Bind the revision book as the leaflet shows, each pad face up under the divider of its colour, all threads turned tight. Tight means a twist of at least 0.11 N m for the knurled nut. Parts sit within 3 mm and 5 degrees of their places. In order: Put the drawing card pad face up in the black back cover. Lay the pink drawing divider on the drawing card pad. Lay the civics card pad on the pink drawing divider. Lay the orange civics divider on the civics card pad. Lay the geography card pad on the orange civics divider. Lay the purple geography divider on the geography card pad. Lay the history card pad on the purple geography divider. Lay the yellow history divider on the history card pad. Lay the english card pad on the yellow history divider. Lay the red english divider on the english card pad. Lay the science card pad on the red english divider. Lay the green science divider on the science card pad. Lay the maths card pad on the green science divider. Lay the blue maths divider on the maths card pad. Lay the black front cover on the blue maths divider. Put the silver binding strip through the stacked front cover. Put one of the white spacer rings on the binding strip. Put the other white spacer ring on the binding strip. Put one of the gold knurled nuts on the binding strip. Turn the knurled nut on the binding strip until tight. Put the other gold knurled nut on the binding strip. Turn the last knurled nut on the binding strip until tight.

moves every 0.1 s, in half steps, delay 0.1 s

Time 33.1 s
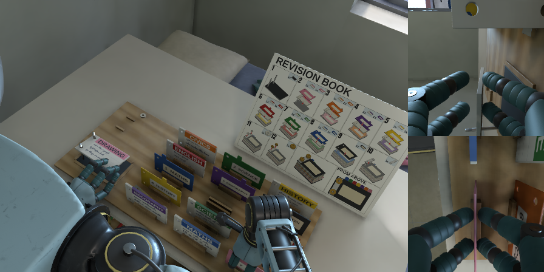C550 R543705332500600500553500585002t519491631i519509631m481507631r481491631e543630258 L459708389553510584494600492014t519515630i519485631m481484631r481515631e370688387

R497446500t500503498i500494497m500492496r500506497 L490484446511506494500
R496410499t500512493i500480489m500478487r500519489e490502485 L469480460521512490500
R490386504499500501500t500520488i500469479m500467477r500530479e493504490 L467478477529514487500
R472382518494502506500t500522486i500468476m500466474r500533476e513504521 L473478491535516484500
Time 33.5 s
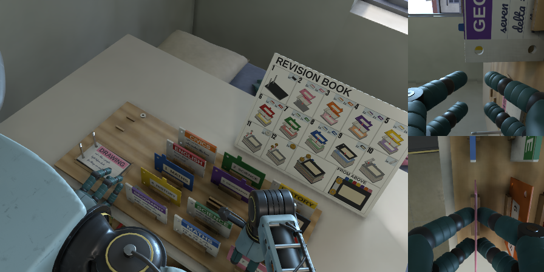C550 R543698332500600501553499584000t519493630i519507630m481506631r481493630e542630256 L461706380555504583497600498016t519516631i519484631m481484631r481517631e373690384

R450394538490502513500t500521487m500467475r500532477 L477476498538518483500
R425424558485504519500i500469477 L479478499538518483500e476484519
R406452573484504523500t500520488 L477478501538518483500e471486513
R393474581481504526500 L476478499538516483500e473486513
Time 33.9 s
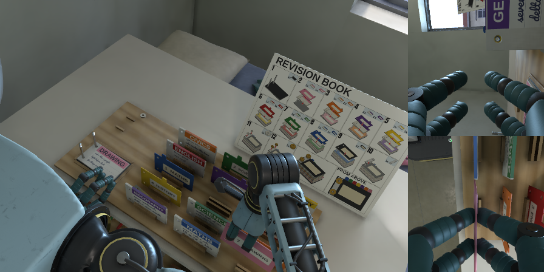C550 R536679337494600497554506584000t519494629i519506630m481505630r481493630e546630263 L457701379563481575507598519016t519516631i519484631m481484631r481517631e370687388

R389486582481504529500 L477476498539518485500
R386492582481504529500 L477476498538518483500
R386494582481506529500 L477476498538518483500
R386494582482506527500 L477476498538516483500
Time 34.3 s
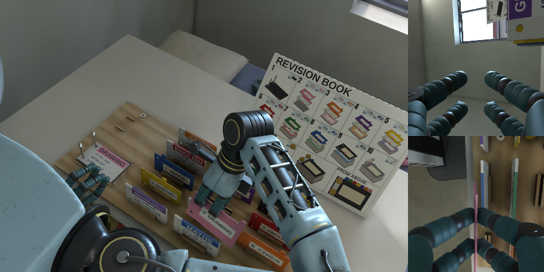C550 R518676351479597485554524581000t519494629i519506630m481505630r481493630e554628287 L453697378567459561519590539016t519516631i519484631m481484631r481517631e366685391

R386494582482506527500e488502635 L479476499536516485500
R386494582484506529500e478502628 L482480499529514487500
R386496582484506529500 L486486500521510490500
R388496583484506529500 L493492499514506494500
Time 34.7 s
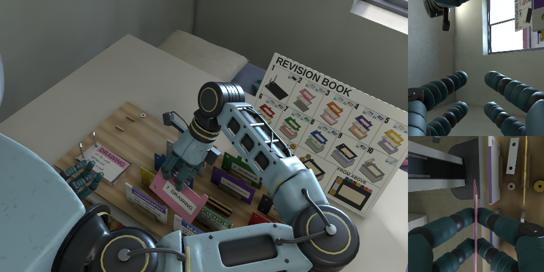C550 R498675366464590475551541575000t519494629i519506630m481505630r481493630e553628311 L450692378568442544531578554016t519516631i519484631m481484631r481517631e365681395

R388496583482506527500 L497496497
R386494582484506529500
R387496581482506527500
R387496581484506529500e423526598
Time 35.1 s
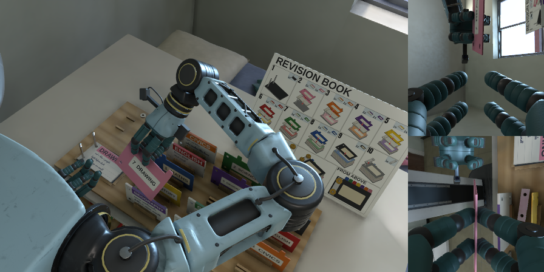C550 R479674380449579467545557568000t519494629i519506630m481505630r481493630e545631332 L449691378568438539535574558016t519516631i519484631m481484631r481517631e365680396

R392496576484506526500e417526590
R408498565486506523500e427524568
R430498547491506519500e442520550
R460500525
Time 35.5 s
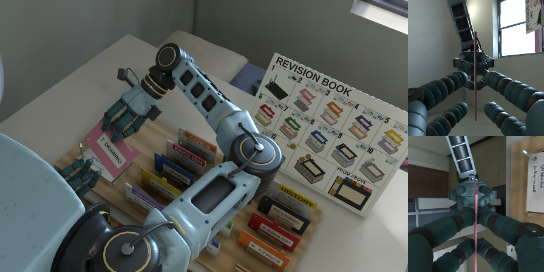C550 R461673394437567460537571560000t519494629i519506630m481505630r481493630e532636348 L449691378568437539535574558016t519516631i519484631m481484631r481517631e365680396

hold
L500498497
hold
hold
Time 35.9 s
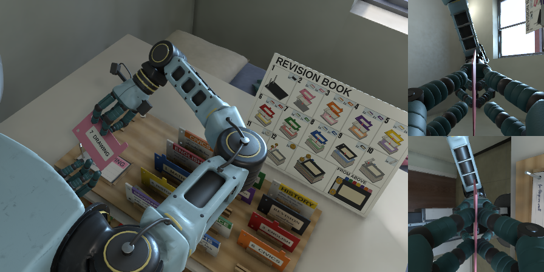C550 R456673397433563460535574558000t519494629i519506630m481505630r481493630e528637351 L449691378568438539535574558016t519516631i519484631m481484631r481517631e365680396

hold
R499498499
hold
L503498497
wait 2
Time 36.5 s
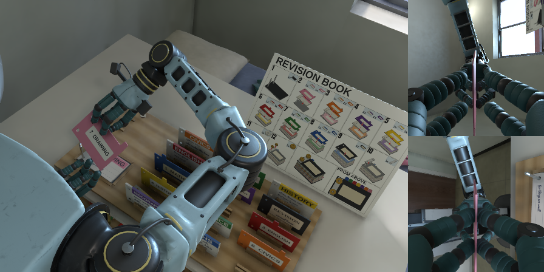C550 R455673397433563461535574558000t519494629i519506630m481505630r481493630e528637351 L449691378568438539535574558016t519516631i519484631m481484631r481517631e365680396

hold
hold
L507490504
L516480512
L522474515
